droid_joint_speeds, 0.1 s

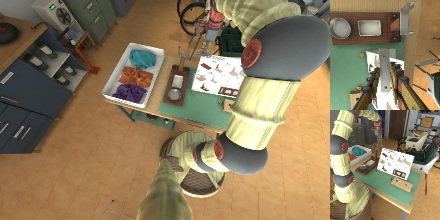R joints -2 5 29 75 -4 64 101, 653 5 1154, 12 -6 -99, 98 -13 13, 23. Torso joints 210. Base. Camera 33 197 1676, 36 3 -93, 9 -100 0

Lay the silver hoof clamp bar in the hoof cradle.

[-0.30, 0.55, -0.16, -0.47, 0.05, 0.32, 0.27, 1.00, 0.000, 0.000, 0.000, 0.00]
